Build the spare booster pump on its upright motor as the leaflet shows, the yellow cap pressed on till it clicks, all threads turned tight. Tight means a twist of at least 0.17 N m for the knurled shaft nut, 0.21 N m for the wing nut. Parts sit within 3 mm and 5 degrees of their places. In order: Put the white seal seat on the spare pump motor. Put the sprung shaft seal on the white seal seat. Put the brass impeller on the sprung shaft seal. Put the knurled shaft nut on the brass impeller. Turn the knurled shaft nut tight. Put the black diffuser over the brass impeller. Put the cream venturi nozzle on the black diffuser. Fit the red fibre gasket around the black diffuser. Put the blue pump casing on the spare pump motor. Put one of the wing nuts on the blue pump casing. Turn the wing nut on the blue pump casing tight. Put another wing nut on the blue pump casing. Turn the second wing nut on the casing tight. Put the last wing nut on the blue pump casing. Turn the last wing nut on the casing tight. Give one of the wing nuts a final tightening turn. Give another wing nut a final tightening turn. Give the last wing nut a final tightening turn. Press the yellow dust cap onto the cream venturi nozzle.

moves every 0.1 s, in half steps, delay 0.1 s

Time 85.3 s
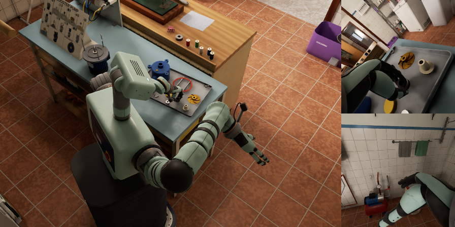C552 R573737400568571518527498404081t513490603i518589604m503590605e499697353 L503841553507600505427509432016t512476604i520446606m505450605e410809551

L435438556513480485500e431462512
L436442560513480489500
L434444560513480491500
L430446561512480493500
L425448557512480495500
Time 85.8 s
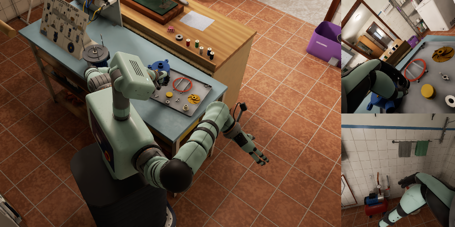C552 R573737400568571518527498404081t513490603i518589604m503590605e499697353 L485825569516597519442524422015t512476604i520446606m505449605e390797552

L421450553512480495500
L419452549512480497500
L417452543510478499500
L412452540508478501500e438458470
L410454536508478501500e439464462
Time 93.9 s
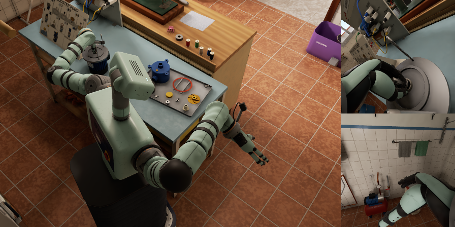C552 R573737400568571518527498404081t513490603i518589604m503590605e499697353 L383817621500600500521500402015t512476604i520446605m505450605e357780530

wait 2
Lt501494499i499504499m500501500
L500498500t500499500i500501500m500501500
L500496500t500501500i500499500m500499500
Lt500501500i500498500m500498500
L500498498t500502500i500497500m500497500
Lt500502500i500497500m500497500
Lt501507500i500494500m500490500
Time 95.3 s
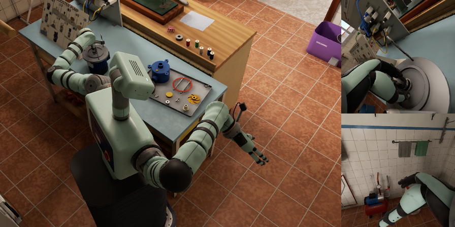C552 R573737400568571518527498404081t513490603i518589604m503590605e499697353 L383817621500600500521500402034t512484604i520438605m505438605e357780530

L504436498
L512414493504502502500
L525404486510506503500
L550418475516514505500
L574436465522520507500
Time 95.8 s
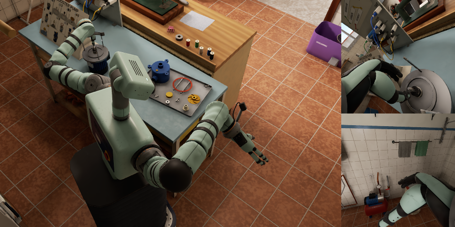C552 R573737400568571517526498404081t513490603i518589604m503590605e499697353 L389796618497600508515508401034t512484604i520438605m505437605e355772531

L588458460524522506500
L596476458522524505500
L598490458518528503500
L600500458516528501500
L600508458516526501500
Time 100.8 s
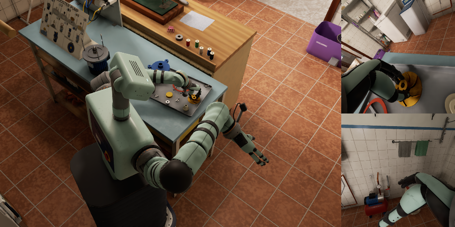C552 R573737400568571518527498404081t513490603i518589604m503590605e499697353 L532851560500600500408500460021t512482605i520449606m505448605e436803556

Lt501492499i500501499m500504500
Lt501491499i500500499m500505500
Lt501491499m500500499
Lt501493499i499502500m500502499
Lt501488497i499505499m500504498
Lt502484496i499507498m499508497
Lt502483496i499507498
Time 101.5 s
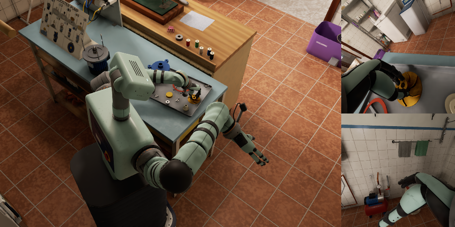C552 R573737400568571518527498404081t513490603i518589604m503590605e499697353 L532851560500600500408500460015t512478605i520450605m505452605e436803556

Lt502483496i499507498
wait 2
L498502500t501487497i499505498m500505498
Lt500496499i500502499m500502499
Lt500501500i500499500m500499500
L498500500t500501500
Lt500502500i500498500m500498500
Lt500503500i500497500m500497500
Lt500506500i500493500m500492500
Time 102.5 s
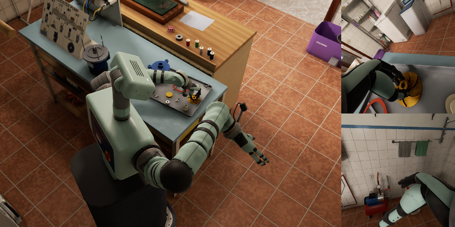C552 R573737400568571518527498404081t513490603i518589604m503590605e499697353 L532851560500600500408500460019t512480605i521448605m505449605e436803556

L498500500t501510500i500489500m500488500
L498498500
L498494500t501508499m501494500
L498492500m501496500
Lt500498500i499500500m501499500
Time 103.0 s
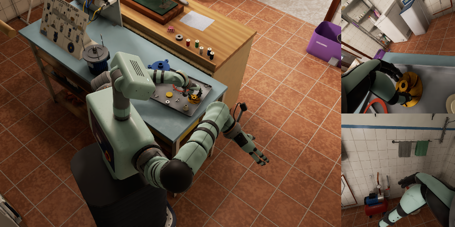C552 R573737400568571518527498404081t513490603i518589604m503590605e499697353 L532850560500600500408500460040t513490604i521437605m505437605e436803556

Lt500495500
Lt500494500
Lt500496500
hold
hold
L496498500
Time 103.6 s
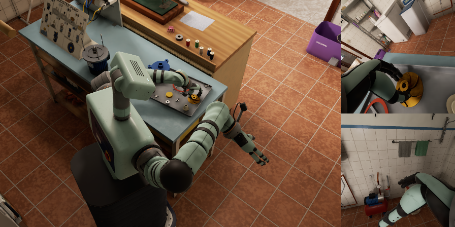C552 R573737400568571518527498404081t513490603i518589604m503590605e499697353 L532850560500600500408500460034t513484604i520437605m506437605e436803556

hold
hold
L496472502
L493448508502500498500
L491454515
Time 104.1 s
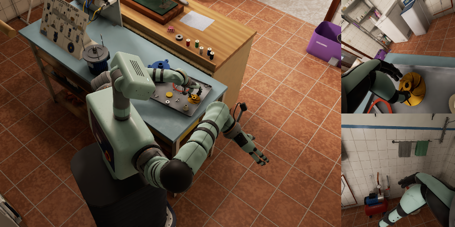C552 R573737400568571518527498404081t513490603i518589604m503590605e499697353 L531845561501600501408501460034t513484604i520437605m506437605e435800558

L491470519498500502500
L495484510
hold
hold
hold
L503510488
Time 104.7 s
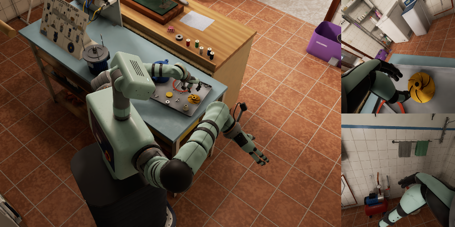C552 R573737400568571518527498404081t513490603i518589604m503590605e499697353 L530841564500600500408500460034t513484604i520437605m506437605e434798560

L507526480
L505532482
L503534488
L502530494
L500524496
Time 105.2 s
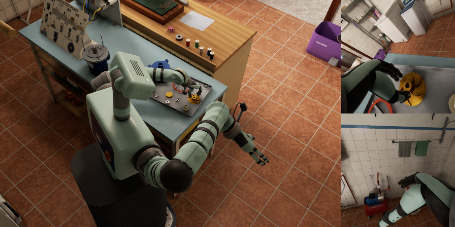C552 R573737400568571518527498404081t513490603i518589604m503590605e499697353 L532849560500600500408500460034t513484604i520437605m506437605e436803556

L498512498
Lt500498500i500502500m500502500
Lt500496500i500504500m500505500
L498506500
Li500505500m500505500
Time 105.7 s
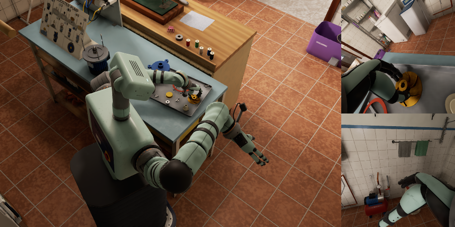C552 R573737400568571518527498404081t513490603i518589604m503590605e499697353 L532851560500600500408500460031t513483604i520439605m506441605e436803556

Lt500495500m500505500
Li500505500m500505500
Lt500495500i500505500m500505500
Lt500495500i500505500m500505500
Lt500494500i500506500m500505500
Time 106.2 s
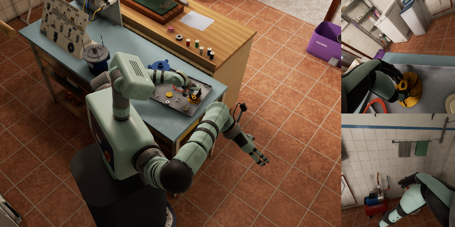C552 R573737400568571518527498404081t513490603i518589604m503590605e499697353 L532851560500600500408500460023t513481605i520442606m506448605e436803556

Lt500499500i500507500m500505500
Li500507500m500501500
Li500507499
Li500508499
Li500508499m500499500
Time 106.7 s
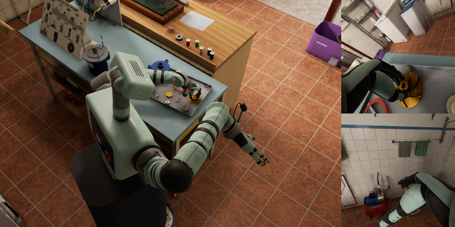C552 R573737400568571518527498404081t513490603i518589604m503590605e499697353 L532851560501600500408501460019t513482605i520449606m506451605e436803556

hold
Lt500491499i499503499m499503499
Lt501486497i498505498m499506498
Lt501482496i498507497m499507497
Lt502484496
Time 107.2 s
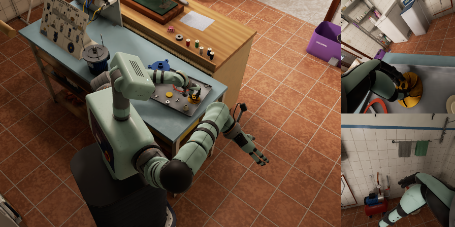C552 R573737400568571518527498404081t513490603i518589604m503590605e499697353 L532851560501600500408501460014t512479605i520451606m505453605e436803556

Lt502484496i498509497m500506498
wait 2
L496506500t501492498i499504498m500503498
L496504500t500499500i500499500m500500499
Lt500501500m500499500
Lt500502500i500498500m500498500
Lt500502500i500497500m500498500
Lt500503500i500496500m500497500
Lt501509500i501487500m500488500
L496502500t501511499i500485499m500488500
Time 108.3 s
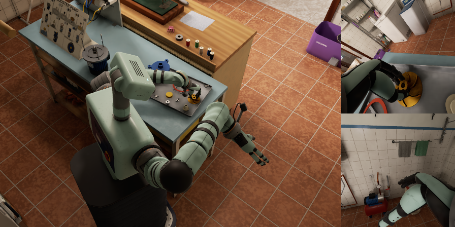C552 R573737400568571518527498404081t513490603i518589604m503590605e499697353 L532851560500600500408500460022t512481604i520447605m505447605e436803556

L496498500t501511500i500484499
L498494500t501508499i499488499m500495500
Lt500502500i499497500
Lt500496501i500504501
Lt500493501i500506501
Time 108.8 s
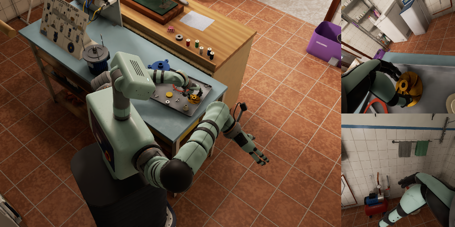C552 R573737400568571518527498404081t513490603i518589604m503590605e499697353 L532851560500600500408500460043t513491604i520433605m505437605e436803556

Lt500493500
Lt500496500
L498490500
L494466504502500498500
L493450510
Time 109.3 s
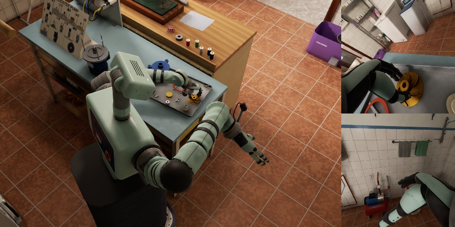C552 R573737400568571518527498404081t513490603i518589604m503590605e499697353 L531847561501600501408501460035t513484605i520437605m505437605e435802557

L491456515m500501500
L491470517498500502500
L495486510
hold
hold
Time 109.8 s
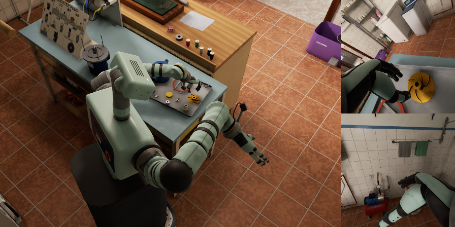C552 R573737400568571518527498404081t513490603i518589604m503590605e499697353 L530841564500600500408500460034t513484605i520437605m505438605e434798560

hold
L503512488
L507526480
L507532482
L503534488
L500530494
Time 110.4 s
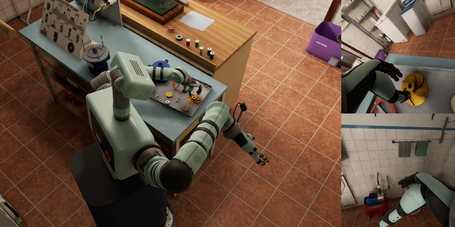C552 R573737400568571518527498404081t513490603i518589604m503590605e499697353 L531847560500600500408500460034t513484605i520437605m505438605e436802557

L500524496
L498512498
Lt500497500i500502500m500502500
Lt500495500i500505500m500504500
Lm500504500
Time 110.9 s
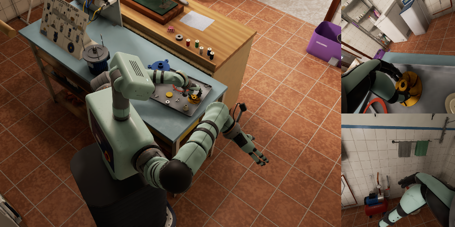C552 R573737400568571518527498404081t513490603i518589604m503590605e499697353 L532851560500600500408500460033t512484604i520437605m505439605e436803556

Lt501495500i500505500m500504500
Lt501494500i500505500m500504500
Li500505500m500504500
Lt501493500i500505500m500504501
Lt501492500i500505500m500504501
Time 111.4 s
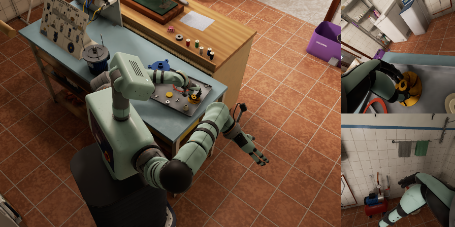C552 R573737400568571518527498404081t513490603i518589604m503590605e499697353 L532851560500600500408500460026t512483605i520444605m505445605e436803556

Li500506500m500505500
Lt501491499i500506500m500506500
Lt501489499i500502500m500506500
Li500500499m500500499
Lt501494499i500503499m500502499
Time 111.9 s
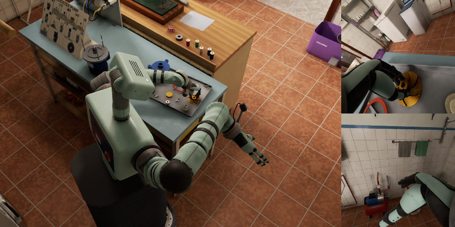C552 R573737400568571518527498404081t513490603i518589604m503590605e499697353 L532851560500600500408500460017t512480605i520449606m505451606e436803556

Lt501489497i499506498m500504498
Lt501485496i498509498m500508497
Lt502483495i498509497
hold
Lm499507497
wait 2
L500498500
hold
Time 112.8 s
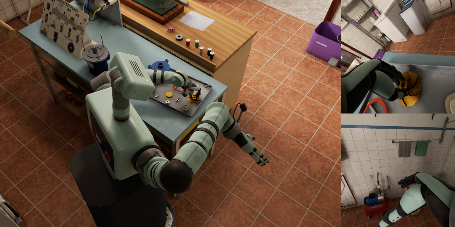C552 R573737400568571518527498404081t513490603i518589604m503590605e499697353 L532851560500600500408499460014t512478605i520450605m505452605e437803556

hold
hold
L498496498
hold
hold
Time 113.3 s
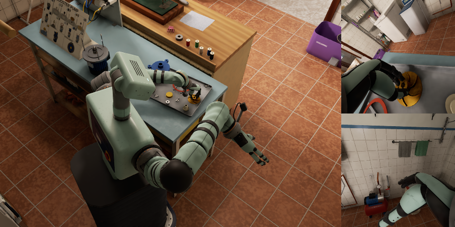C552 R573737400568571518527498404081t513490603i518589604m503590605e499697353 L532851560500600500408500460014t512478605i520450605m505452605e436803556

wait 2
Lt501492498i499504499m500503499
Lt499500500i500501500m500501500
Lt500501500i500499500m500499500
Lt500501500i500498500m500498500
Lt500501500i500498500m500497500
Lt500502500i500497500m500497500
Lt501507500i500491500m500489500
Lt501505500
Lt501502500
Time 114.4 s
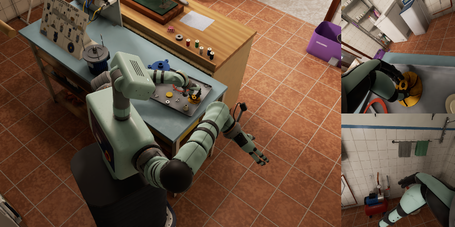C552 R573737400568571518527498404081t513490603i518589604m503590605e499697353 L532851560500600500408500460028t512484605i520443606m505443606e436803556

Lt500498500
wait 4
L498500500
L496504500
L496504500
L498506500
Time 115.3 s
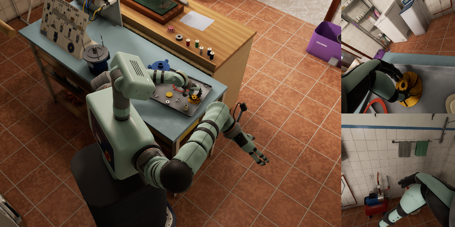C552 R573737400568571518527498404081t513490603i518589604m503590605e499697353 L532851560500600500408500460031t513483605i520439606m505438606e436803556

hold
Lt500500499
hold
L496506500
Li500499500m501499500
L496500500
L496494500i500498500
L496492496t500500501
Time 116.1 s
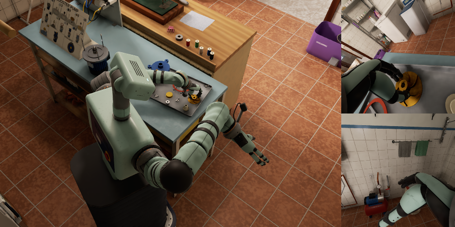C552 R573737400568571518527498404081t513490603i518589604m503590605e499697353 L532851560500600500408500460032t513483604i520439605m506438605e436803556

L496494492m499500500
L496500494i500501500
L498502496i500501500
hold
hold
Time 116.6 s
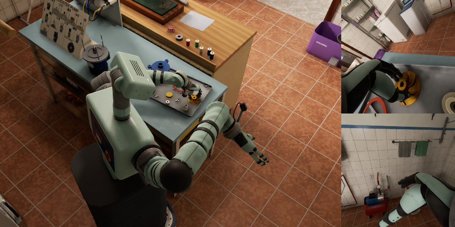C552 R573737400568571518527498404081t513490603i518589604m503590605e499697353 L531851559500600500408500460032t512483605i520438605m505438605e436803556

Lt500496500i500503500m500503500
L498500500t500494500i500505500m500505500
Li500505500m500505500
Lt501493500i500505500m500505500
Lt500494499i500505500m500505500
Lt500494499i500505500m500505500
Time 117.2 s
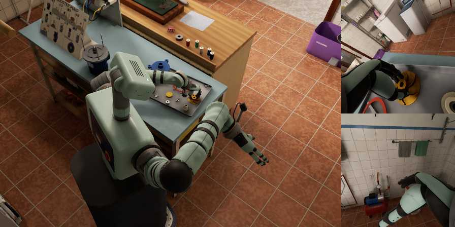C552 R573737400568571518527498404081t513490603i518589604m503590605e499697353 L531851559500600500408500460021t512478605i520445605m505444605e436803556

Lt500493500i500506500m501500500
Lt501495499i499502499m500501499
Lt501490497i499503498m500503498
Lt502486495i499505497m500506497
Li499506498m500506498
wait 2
L498476500502498498500
